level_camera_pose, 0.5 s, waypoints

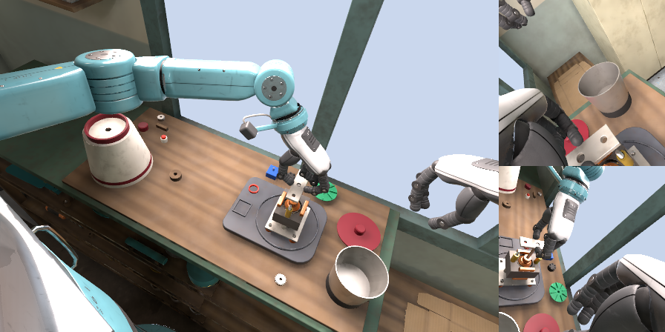R 293 361 229, 0 100 0, -30 0 95, 17, tips 15 31 124, 24 62 126, 7 63 125. L 132 482 352, -8 99 -8, -89 -4 46, 12, tips 17 -28 107, 18 -64 108, 6 -45 63. Base. Camera 657, 5 76 64, 100 -7 0
R573590307500600500470500595017t500500500i500500500m500500500 L533621338492599492411496546012t500500500i500500500m500500500 B500500500

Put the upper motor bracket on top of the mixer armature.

L533628338491599493411495545000t500490496i502510495
